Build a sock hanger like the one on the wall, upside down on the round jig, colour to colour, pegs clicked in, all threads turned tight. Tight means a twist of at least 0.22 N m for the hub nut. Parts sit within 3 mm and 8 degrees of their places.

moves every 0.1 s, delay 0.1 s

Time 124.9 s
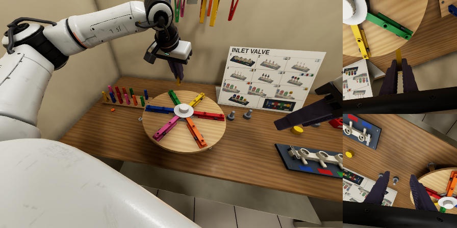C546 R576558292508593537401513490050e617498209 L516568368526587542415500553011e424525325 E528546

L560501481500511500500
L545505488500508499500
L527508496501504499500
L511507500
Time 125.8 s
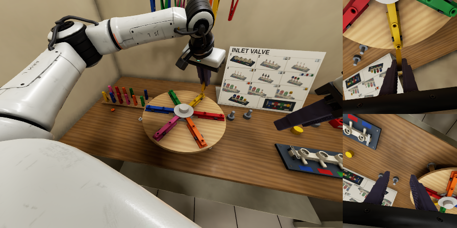C546 R576558292508593537401513490050e618498209 L540571361532586539424500565011e445525328 E528546

L500510501
L500512501
L500511500
L499514500
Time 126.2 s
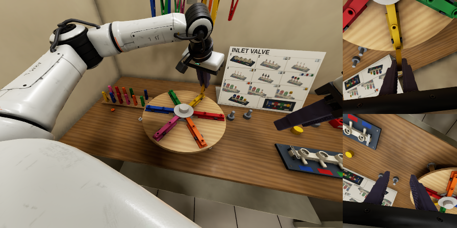C546 R576558292508593537401513490050e618498209 L540573361532586539424500565011e445526328 E528546

L500517501
L500515501
hold
L500514501
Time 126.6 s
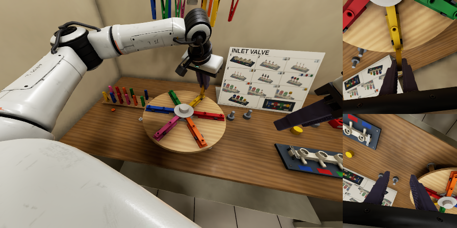C546 R576558293508593537401513490050e618498210 L541575362533586540424499565011e445527329 E528546

hold
hold
L500504501
L500498501
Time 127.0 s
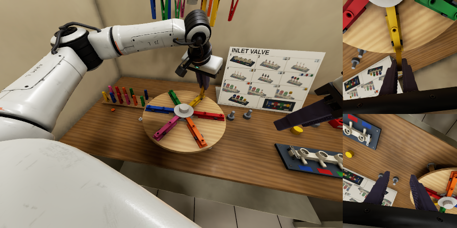C546 R576558293508593537401513490050e618498210 L540576362533586539424499565011e444527329 E528546

L500497501
hold
hold
hold
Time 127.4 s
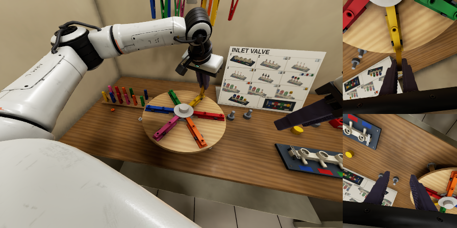C546 R576558292508593537401513490050e617498209 L540575361532587538424500565011e445527328 E528546

L500497500500500500517
hold
hold
hold
hold
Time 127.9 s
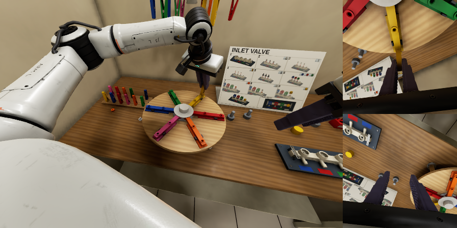C546 R576558292508593537401513490050e617498209 L540575361532587538424500565012e445527328 E528546

hold
hold
hold
hold
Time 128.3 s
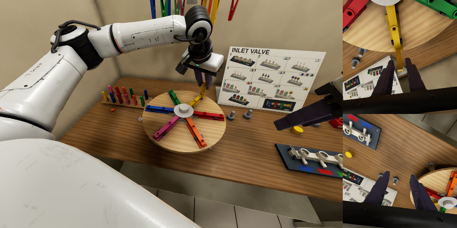C546 R576558292508593537401513490050e617498209 L540575361532587538424500565028e445527328 E528546

L500501500
hold
L500501500
L500501500
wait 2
L498495498
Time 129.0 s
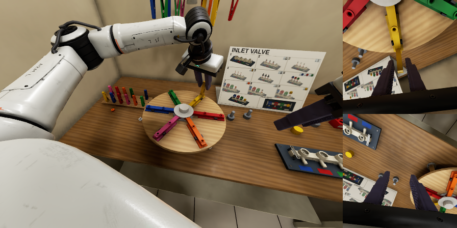C546 R576558292508593537401513490050e618498209 L540575361532587538424500565028e445527329 E528546

L496490495
L495486494
L495486493
L495486493
